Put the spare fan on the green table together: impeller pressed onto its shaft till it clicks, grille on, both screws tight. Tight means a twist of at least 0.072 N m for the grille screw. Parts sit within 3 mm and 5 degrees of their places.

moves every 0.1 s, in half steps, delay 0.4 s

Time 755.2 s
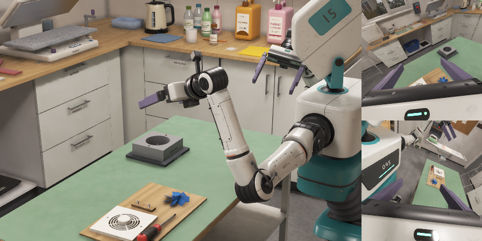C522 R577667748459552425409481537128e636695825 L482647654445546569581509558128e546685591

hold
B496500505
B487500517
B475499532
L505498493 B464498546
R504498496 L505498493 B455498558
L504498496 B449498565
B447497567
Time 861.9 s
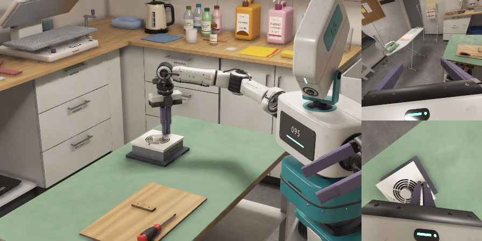C522 R478735804500600500599500514007e552678795 L567647522411546494498509600128e655685540

R500500500500616500500
R500500500500616500500
R500500500500590500510
R500500500500542500507
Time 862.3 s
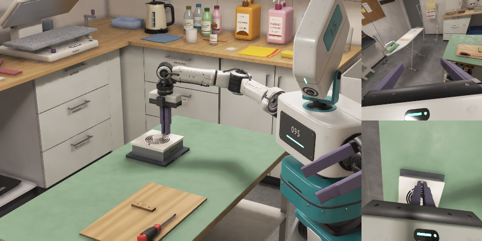C522 R478735804500600500573500432007e552678795 L567647522412546494498509600128e655685540

hold
hold
R500502500500474500500
R500500500500426500500
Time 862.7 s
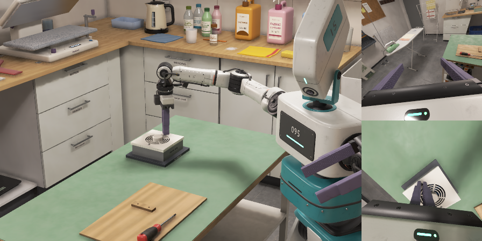C522 R478735805499600500519500402014e552678795 L567647522412546494498509600128e655685540

R500500500500394500500
R500500500500386500500
R500500500500384500500
R500500500500384500500
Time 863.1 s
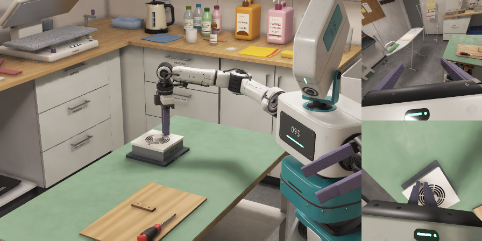C522 R478735805500600500543500410014e552678795 L567647522412546494498509600128e655685540

R500500500500384500500
R500500500502384500500
R500500500502384500500
R500500502500384500500
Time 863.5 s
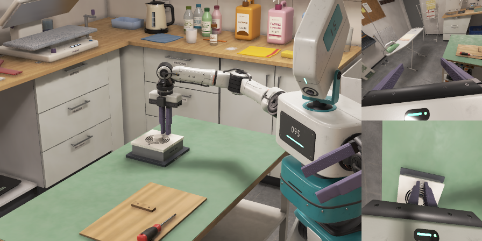C522 R478736804500600500597500476014e552678795 L567647522412546494498509600128e655685540

R500500502500384500500
R500500500500384500500
R500498500500384500500
R500500500500384500500
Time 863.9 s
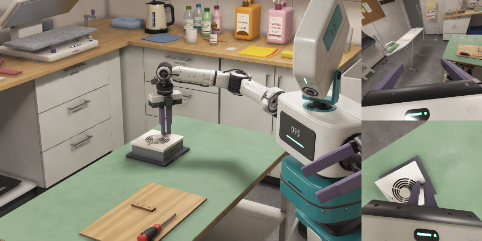C522 R478736805500600500579500561014e552678795 L567647522412546494498509600128e655685540

R500500500500384500500
R500500500500384500500
R500500500500384500500
R500500500500384500500
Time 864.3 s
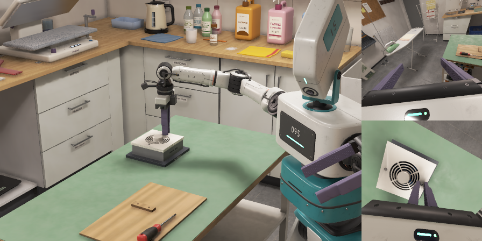C522 R478735805500600500503500600014e552678795 L567647522412546494498509600128e655685540

R500500500500384500500
R500500500500384500500
R500500500500384498500
R500500500500384498500
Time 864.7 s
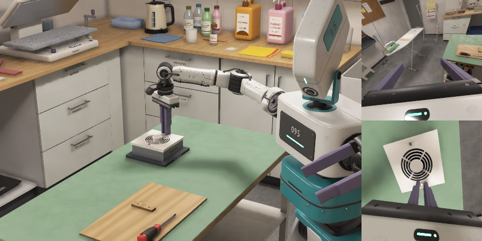C522 R478735805500600501424499565014e552677795 L567647522412546494498509600128e655685540

R500500498500384500500
R500498500500384500500
R500500500500384500500
R500502500500384500500
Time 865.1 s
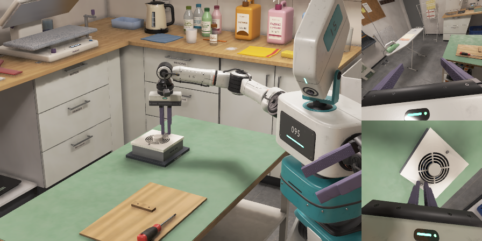C522 R478736805500600500402500481014e552678795 L567647522412546494498509600128e655685540

R500500502500410500500
R500498500500456500500
hold
R500500500
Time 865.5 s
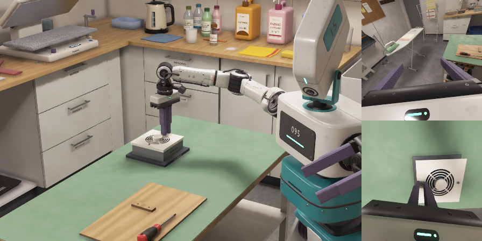C522 R478735805500600500453500412014e552678795 L567647522412546494498509600128e655685540

hold
R500502500500502500486
hold
hold
hold
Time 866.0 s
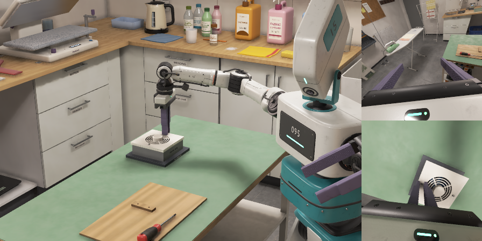C522 R478735805500600500471500404014e552678795 L567647522412546494498509600128e655685540

hold
hold
R500498500500526500500
R500500500500574500500
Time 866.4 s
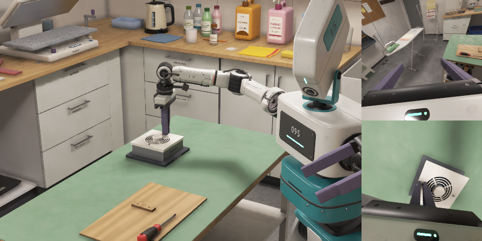C522 R478735805500600500470500405008e552678795 L567647522412546494498509600128e655685540

R500500500500606500500
R500500500500614500500
R500500500500616500500
R500500500500616500500
R500500500500616500500
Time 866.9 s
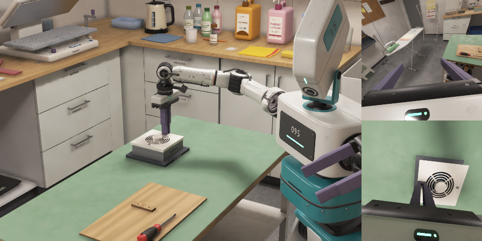C522 R478735805500600500429500429008e552678795 L567647522412546494498509600128e655685540

R500500500500616500500
R500500500500616500500
R500500500500616500500
R500500500500616500500
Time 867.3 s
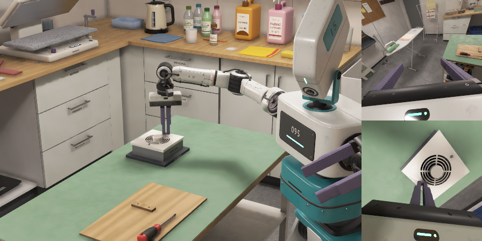C522 R478735805500600500401500511008e552678795 L567647522412546494498509600128e655685540

R498500500500616500500
R498500500500616500500
R498500500500616500500
R498500500500616502500
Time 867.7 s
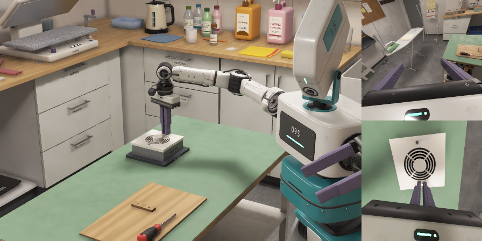C522 R478736805500600500446500584008e552678795 L567647522412546494498509600128e655685540

R498500500500616502500
R498500500500616500500
R498500500500618500500
R498500500500618500500
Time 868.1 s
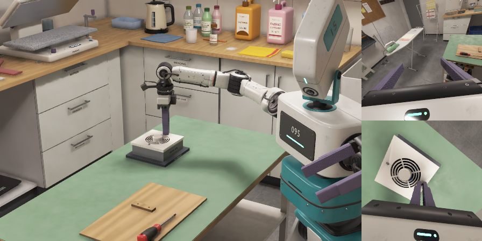C522 R478736805500600500531500595008e552678795 L567647522411546494498509600128e655685540

R498500500500616500500
R500500500502616500500
R500500500500616500500
R500500500500616500500
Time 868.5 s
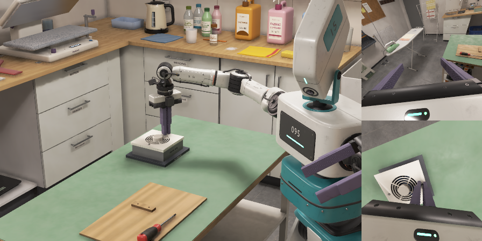C522 R478736804500600500594500535008e552678795 L567647522411546494498509600128e655685540

R500500500500616500500
R500500500500616500500
R500500500500616500500
R500500500500590500510
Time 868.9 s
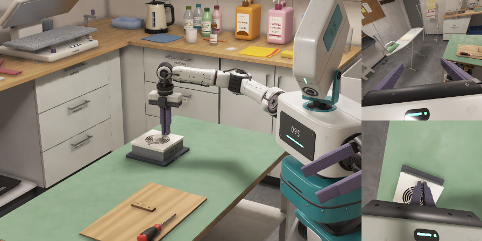C522 R478736804500600500586500449008e552678795 L567647522412546494498509600128e655685540

R500500500500542500507
hold
R500500500
R500500500500474500500
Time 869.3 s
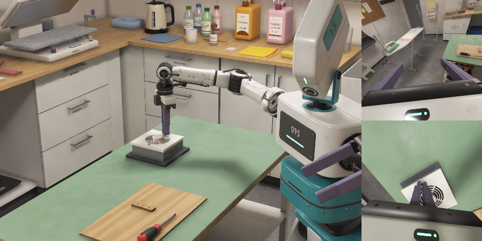C522 R478736805500600500522500402008e552678795 L567647522412546494498509600128e655685540

R500500500500430500500
R500500502500400500500
R500500500500392500500
R500500500500392500500
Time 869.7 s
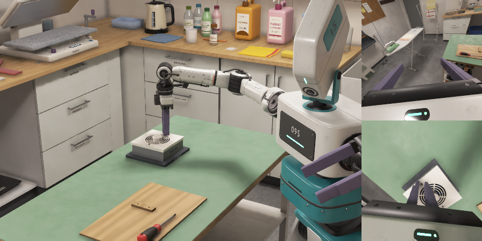C522 R478736804500600500525500403015e552678795 L567647522412546494498509600128e655685540

R500500500500390500500
R500500500500390500500
R500500500500390500500
R500500500500390500500
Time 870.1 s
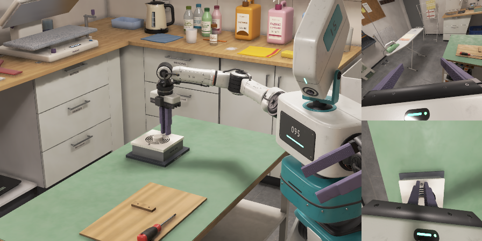C522 R478736805500600500587500450015e552678795 L567647522412546494498509600128e655685540

R500500500500390500500
R500498500500392500500
R500498500500392500500
R500500500500390500500
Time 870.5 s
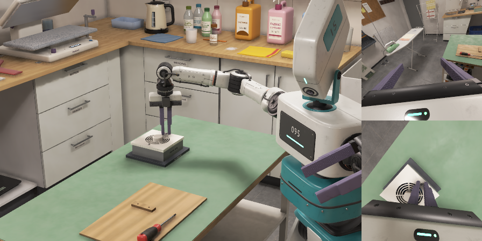C522 R478736804500600500595500532015e552678795 L567647522412546494498509600128e655685540

R500500500500390500500
R500500500500390500500
R500500500500390500500
R500500500500390500500
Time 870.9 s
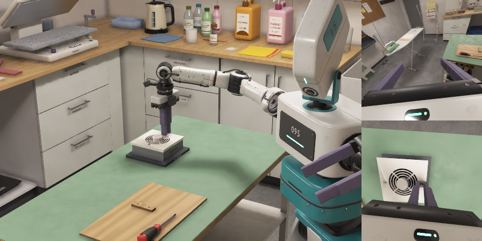C522 R478735805500600500539500592015e552678795 L567647522412546494498509600128e655685540

R500500500500390500500
R500500500500392500500
R500500500500392500500
R500500500500390500500
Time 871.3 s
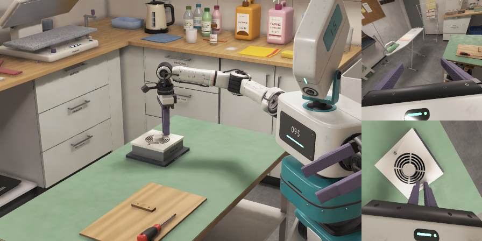C522 R478735804500600500457500590015e552678795 L567647522412546494498509600128e655685540

R500500500500390500500
R500500500500390500500
R500500500500390500500
R500500500500416498500
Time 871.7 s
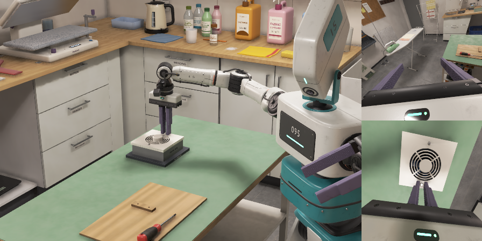C522 R478735804500600500404500529015e552678795 L567647522412546494498509600128e655685540

R500500500500462498500
R500502500500490500500
R500500500
hold
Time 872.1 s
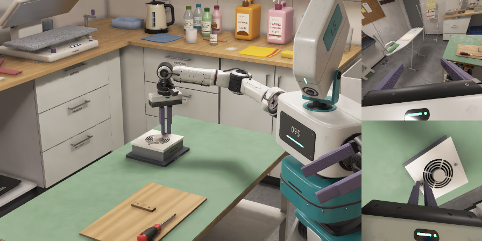C522 R478735805500600500411500454015e552678795 L567647522411546494498509600128e655685540

hold
R500500500500502500486
hold
hold
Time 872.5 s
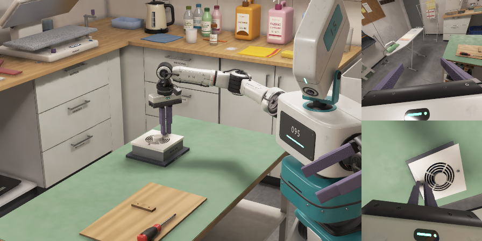C522 R478735804500600500413500450015e552678795 L567647522412546494498509600128e655685540

hold
hold
hold
R500500500500524500500
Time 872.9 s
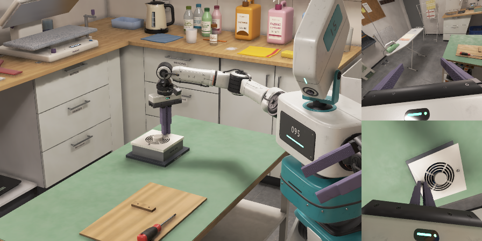C522 R478735805500600500413500451007e552678795 L567647522412546494498509600128e655685540

R500500500500568500500
R500500500500598500500
R500500500500608500500
R500500500500608500500
R500500500500608500500
R500500500500608500500
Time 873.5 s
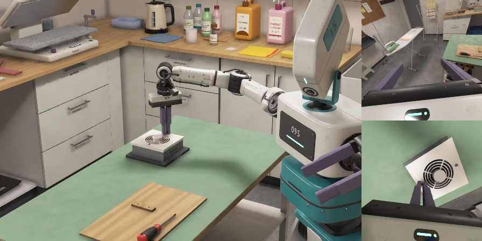C522 R478735805500600500401500483007e552678795 L567647522412546494498509600128e655685540

R500500500500608500500
R500500500500608500500
R500500500500610500500
R500500500500610500500
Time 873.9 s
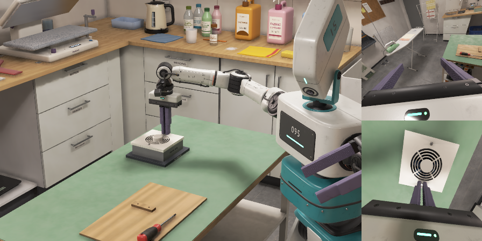C522 R478735805500600500421500562007e552678795 L567647522412546494498509600128e655685540

R500500500500608500500
R500500500500608500500
R500500500500608500500
R500500500500608500500
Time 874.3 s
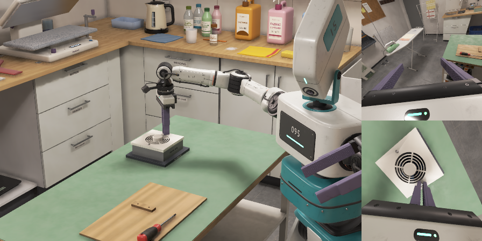C522 R478735805500600500493500600007e552678795 L567647522412546494498509600128e655685540

R500500500500608500500
R500500500500610500500
R500500500500610500500
R500500500500610500500
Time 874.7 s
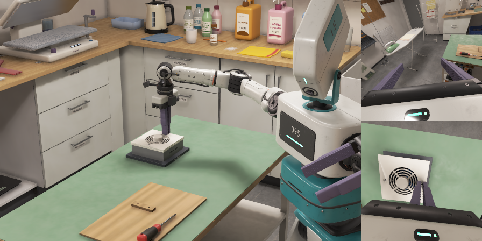C522 R478735805500600500569500573007e552678795 L567647522412546494498509600128e655685540

R500500500500610500500
R500500500500608500500
R500500500500610500500
R500500498500610500500
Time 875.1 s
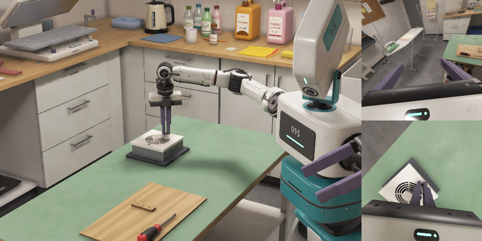C522 R478735805500600500600500498007e552677795 L567647522412546494498509600128e655685540

R500500500500608500500
R500500500498584500500
R500500500498542500500
hold
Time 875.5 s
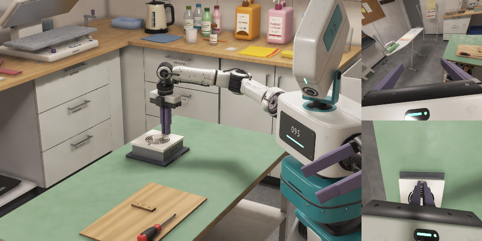C522 R478735805500600500566501424007e552677795 L567647522412546494498509600128e655685540

hold
R500500500500500500514
hold
hold
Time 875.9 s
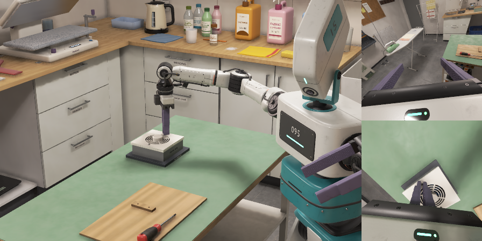C522 R478735805500600500523500403008e552678795 L567647522412546494498509600128e655685540

hold
hold
hold
R500482500502492500500
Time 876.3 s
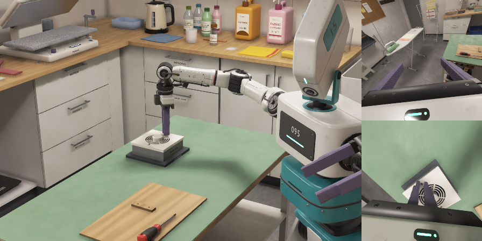C522 R478735805500600500522500403022e552678795 L567647522412546494498509600128e655685540

R500462500502484502538
R498448500509472509500
R498440502518458518500
R500444500522452522500e563404512
R502454500524454520500e567432507
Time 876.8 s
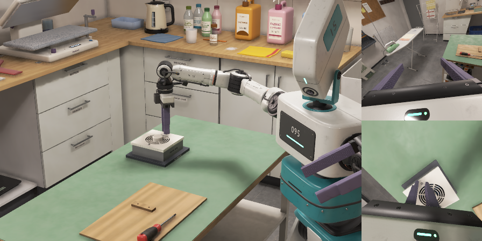C522 R478731804499600500528501404022e552678795 L567647522412546494498509600128e655685540

R500462500526454520500
R500466500530454517500
R500466500532456515500
R500464500534458515500
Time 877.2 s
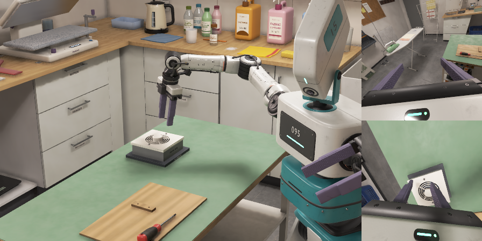C522 R478720805482597514557522421060e565660798 L567648522412546494498509600128e655685540

R500466502535458513500
R500470500535462509500
R500476498527472505500
R500484500517484504500
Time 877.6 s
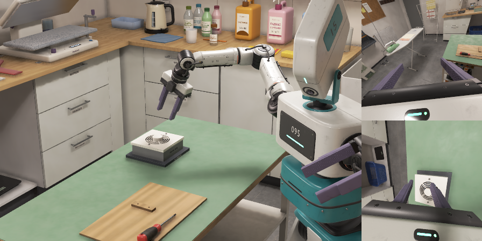C522 R478712805463589528575546453060e577651797 L567647522412546494498509600128e655685540

R500492502508492503500
hold
hold
hold
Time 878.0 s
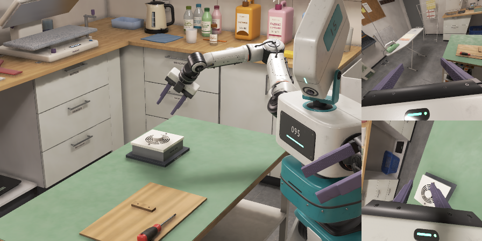C522 R478706805451579536580558481060e584647796 L567647522412546494498509600128e655685540

hold
hold
hold
hold
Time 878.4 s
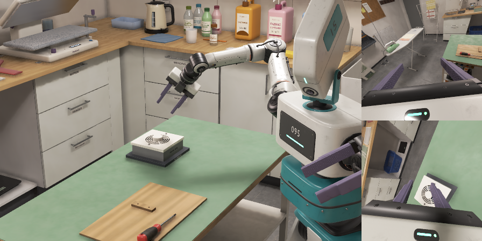C522 R478706805450579536579558483060e585647796 L567647522412546494498509600128e655685540

hold
hold
hold
hold
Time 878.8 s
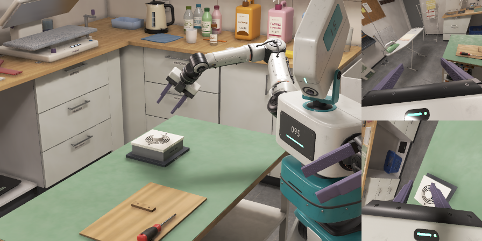C522 R478706805450579536579558483060e585647796 L567647522412546494498509600128e655685540

hold
hold
hold
hold
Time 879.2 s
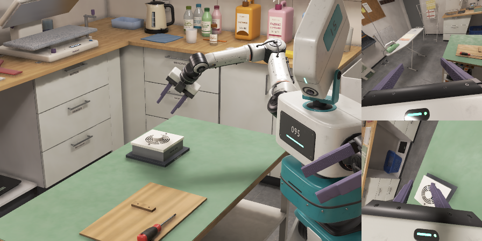C522 R478706805450579536579558483060e585647796 L567647522412546494498509600128e655685540

done
